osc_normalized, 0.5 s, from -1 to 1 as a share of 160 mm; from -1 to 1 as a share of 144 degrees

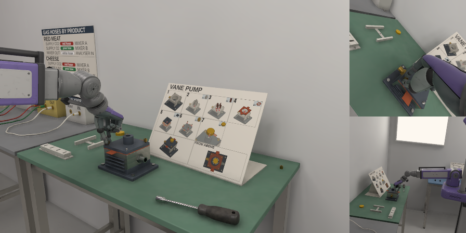R 629 145 929, -2 0 -100, 89 45 -2, 0, tips 15 43 122, 16 63 122, 7 33 70, -8 29 64, -17 31 56. Base. Camera 190 -653 1235, 66 71 -25, 73 -69 -1

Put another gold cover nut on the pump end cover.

[0.000, 0.028, -0.002, -0.001, -0.003, -0.379, 1.00, 0.000, 0.000, 0.000, 0.000, 0.000, 0.000, 0.000, 0.000, 0.000, 0.000, 0.000, 0.000, 0.000, 0.000, 0.000, 0.000, 0.000, 0.000]
